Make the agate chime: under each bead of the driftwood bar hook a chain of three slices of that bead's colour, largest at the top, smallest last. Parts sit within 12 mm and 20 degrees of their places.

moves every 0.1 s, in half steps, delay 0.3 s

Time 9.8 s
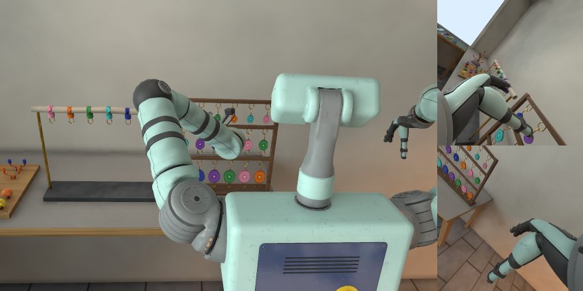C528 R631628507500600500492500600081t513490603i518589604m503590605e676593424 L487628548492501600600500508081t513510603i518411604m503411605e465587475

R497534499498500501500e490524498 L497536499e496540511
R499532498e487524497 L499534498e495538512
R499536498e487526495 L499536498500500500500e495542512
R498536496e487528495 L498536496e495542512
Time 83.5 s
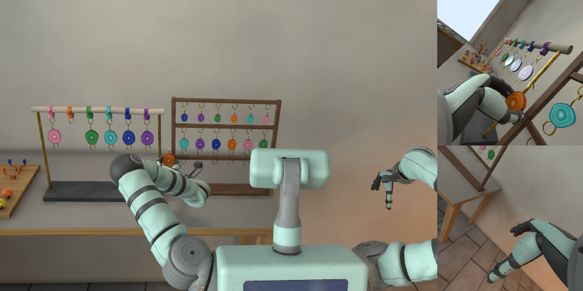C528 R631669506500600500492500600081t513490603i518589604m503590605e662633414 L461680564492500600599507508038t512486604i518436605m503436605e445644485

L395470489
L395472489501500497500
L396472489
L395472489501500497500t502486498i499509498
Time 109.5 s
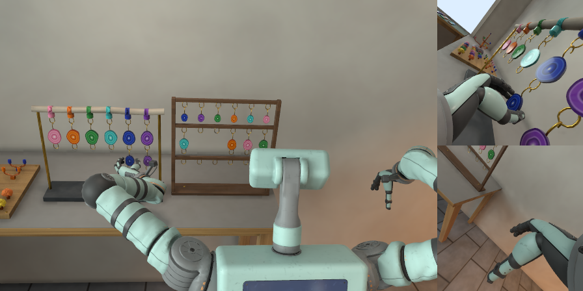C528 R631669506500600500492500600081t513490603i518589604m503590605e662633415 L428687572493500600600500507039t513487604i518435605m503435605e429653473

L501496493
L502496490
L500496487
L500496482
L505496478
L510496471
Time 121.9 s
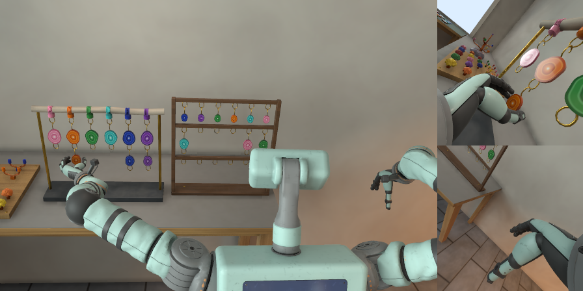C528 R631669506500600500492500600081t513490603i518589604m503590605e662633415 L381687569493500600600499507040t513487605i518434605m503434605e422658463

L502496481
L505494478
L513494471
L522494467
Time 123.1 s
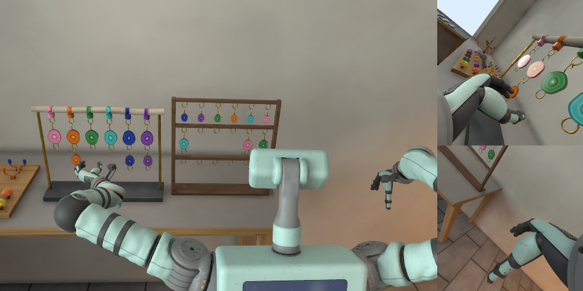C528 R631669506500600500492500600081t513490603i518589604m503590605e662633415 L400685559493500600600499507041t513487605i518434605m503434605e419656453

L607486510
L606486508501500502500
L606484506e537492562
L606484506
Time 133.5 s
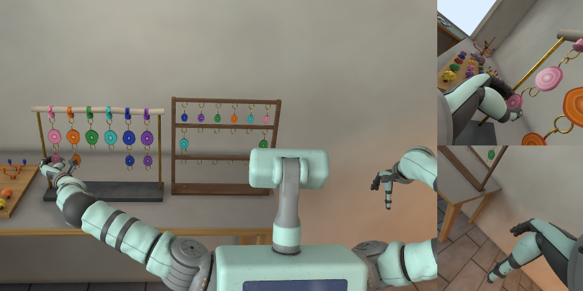C528 R631669506500600500492500600081t513490603i518589604m503590605e662633415 L365684564493500600600500507027t512480604i517441605m503440605e421659461

L500498509
L500504504
L503510501
L502510499
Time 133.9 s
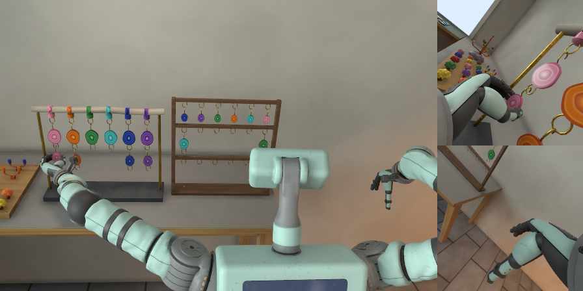C528 R631669506500600500492500600081t513490603i518589604m503590605e662633415 L364685567493500600600500507027t512480604i517441605m503440605e422660465

L501504497
hold
hold
Lt502488498i500507499m501505498
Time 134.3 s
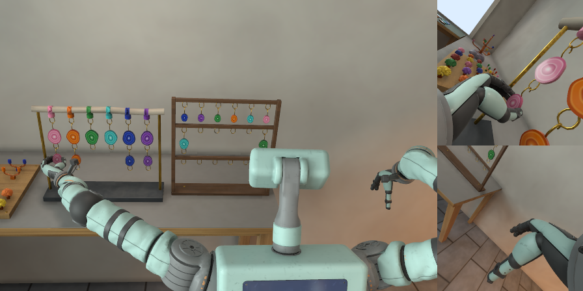C528 R631669506500600500492500600081t513490603i518589604m503590605e662633415 L364687568493500600600500507027t512480604i517441605m503440605e423662466

hold
hold
Lt501490498i500506499m500504499
Lt500496499i500502499m500502499
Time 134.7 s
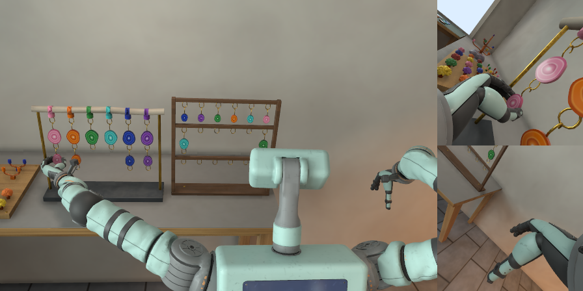C528 R631669506500600500492500600081t513490603i518589604m503590605e662633415 L364687568493500600600500507027t513481604i518441605m503440605e423662466

Lt499500500i500499500m500499500
Lt500501500i500499500m500499500
Lt500502500i500498500m500498500
Lt500502500i500498500m500497500
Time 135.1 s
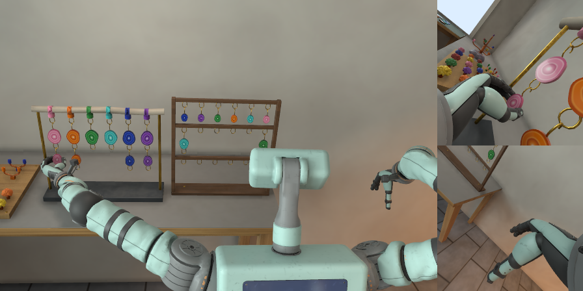C528 R631669506500600500492500600081t513490603i518589604m503590605e662633415 L364687568493500600600500507028t513481604i518441605m503440605e423662466

Lt500502500i500498500
Lm500497500
hold
L503496496
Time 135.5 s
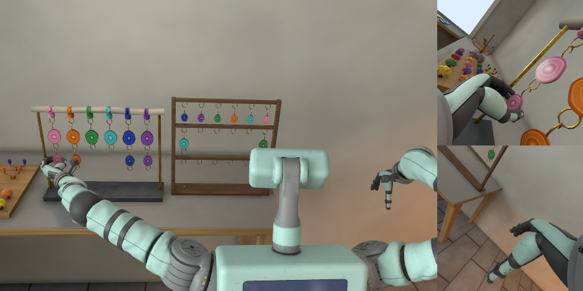C528 R631669506500600500492500600081t513490603i518589604m503590605e662633415 L364687568493500600600500507033t513483605i518438605m503438605e423662466

L502496495
L502496490i500499500
L502496486m500501501
L504496480
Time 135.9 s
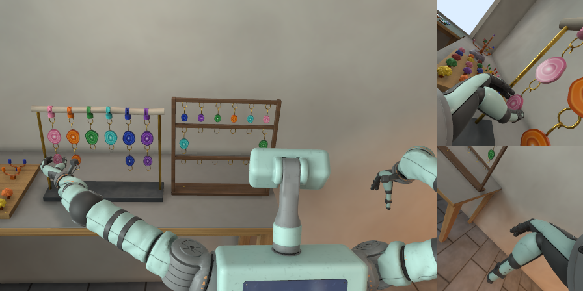C528 R631669506500600500492500600081t513490603i518589604m503590605e662633415 L364687568492500600600500508035t512484605i518438605m503436605e423662466

L506496477m500501500
L511494472
L518492469
L536488473
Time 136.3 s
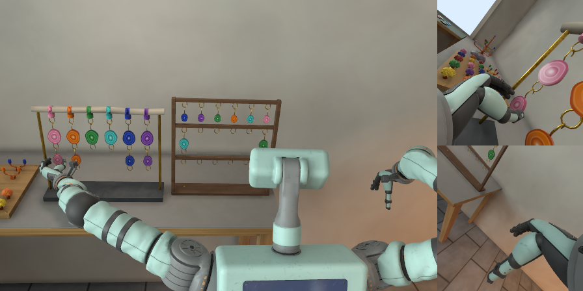C528 R631669506500600500492500600081t513490603i518589604m503590605e662633415 L364687564492500600600500508035t512485605i518437605m503436606e421661463

L555482480501500497500
L575478490500500496500
L595474498500502496500
L605470504500502496500
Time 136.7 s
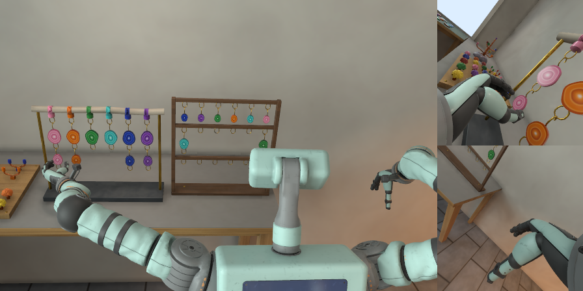C528 R631669506500600500492500600081t513490603i518589604m503590605e662633415 L370686559492500600600500508035t512485605i518437605m503437605e419658456

L604470507502502495500
L604472507502502495500
L604472507500500496500
L605472509500500496500
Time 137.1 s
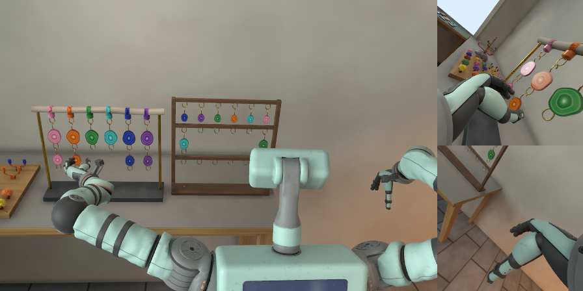C528 R631669506500600500492500600081t513490603i518589604m503590605e662633415 L391681559492500600600496508035t512485605i518437605m503437605e418655450

L605470509502502495500
L604470507502502495500e520482541
L604472507500500496500
L602472508500500496500
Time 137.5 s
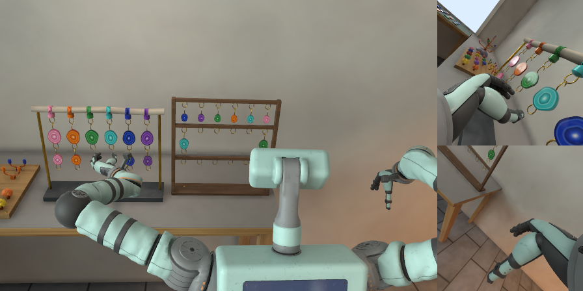C528 R631669506500600500492500600081t513490603i518589604m503590605e662633415 L414675560492500600599492508035t512485605i518437605m503437605e419653452

L602472508500500496500
L601472506502500495500
L601472506502500495500
L601472506500500496500e552474559
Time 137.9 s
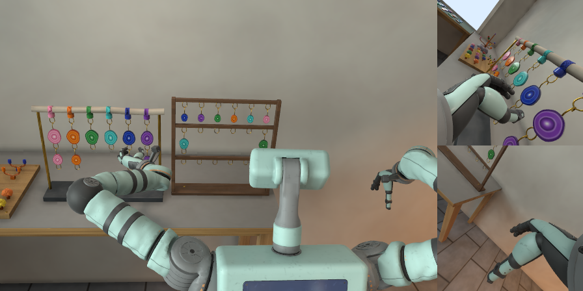C528 R631669506500600500492500600081t513490603i518589604m503590605e662633415 L436670562492500600599488508035t512485605i518437605m503437605e424649461

L601472506500502496500
L596474509500502496500
L584476512500500496500
L566480517
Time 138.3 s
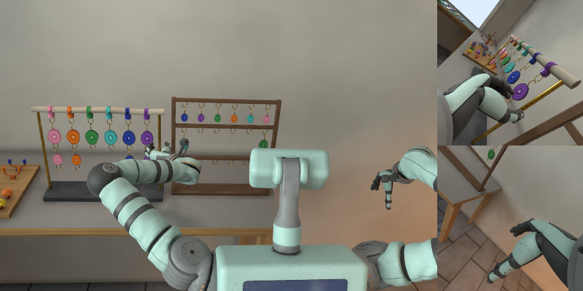C528 R631669506500600500492500600081t513490603i518589604m503590605e662633415 L459664564492500600598484508035t512485605i518437605m503437605e433645474

L550484520501500497500
L529490519
L513492518
L504494522
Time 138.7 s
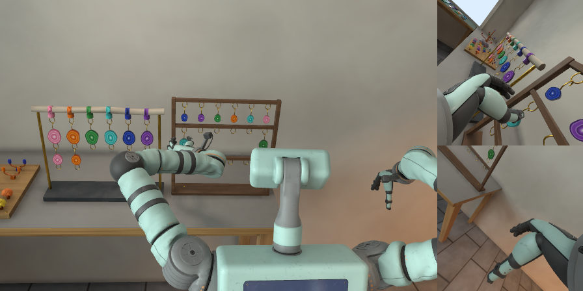C528 R631669506500600500492500600081t513490603i518589604m503590605e662633415 L477660568492500600598482508035t512485605i518437605m503437605e445641484

L497496526
L495500522
L496500515
L498504505
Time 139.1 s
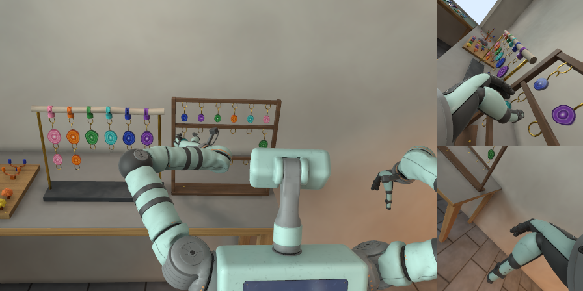C528 R631669506500600500492500600081t513490603i518589604m503590605e662633415 L480659573492500600598481508035t512485605i518437605m503437605e450641488

L499510498
L498520496
L499530498
L499534498
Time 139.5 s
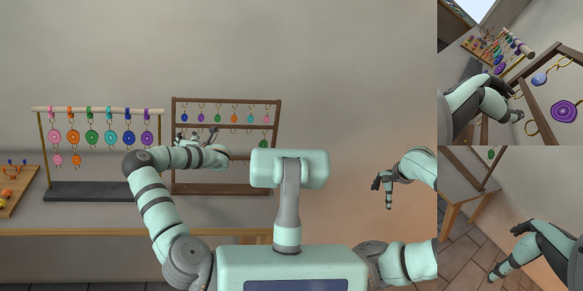C528 R631669506500600500492500600081t513490603i518589604m503590605e662633415 L479660576492500600598481507035t512485605i518437605m503437605e452643490

L499530498
L498518496
hold
hold
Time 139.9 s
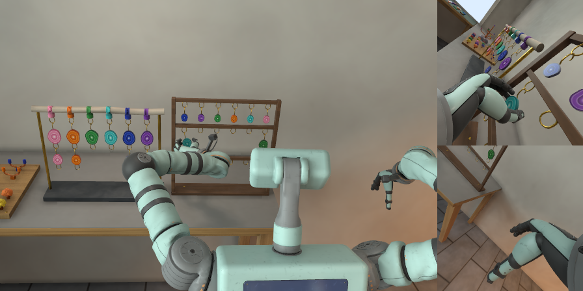C528 R631669506500600500492500600081t513490603i518589604m503590605e662633415 L479667576493500600598481507035t512485605i518437605m503437605e452645491

hold
hold
hold
hold
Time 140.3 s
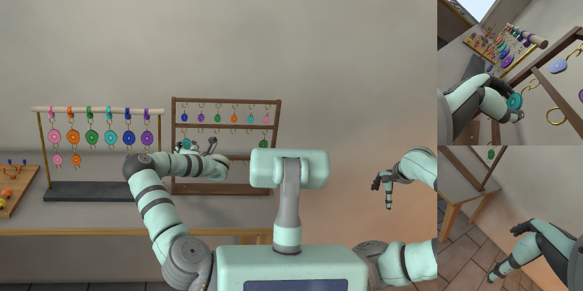C528 R631669506500600500492500600081t513490603i518589604m503590605e662633414 L479669576493500600598481507035t512485605i518437605m503437605e452647492

L496498497
hold
hold
hold
Lt500495500i500505500m500505500
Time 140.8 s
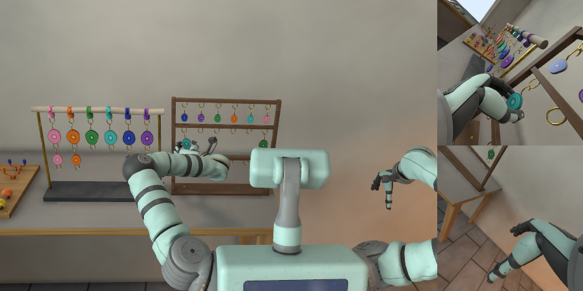C528 R631669506500600500492500600081t513490603i518589604m503590605e662633415 L479669576493500600598481507035t512485605i518437605m503437605e452647492

L500496496502500499500
Lt500495500i500505500
L499496498t500501500i499500500m500505500
Lm500502500
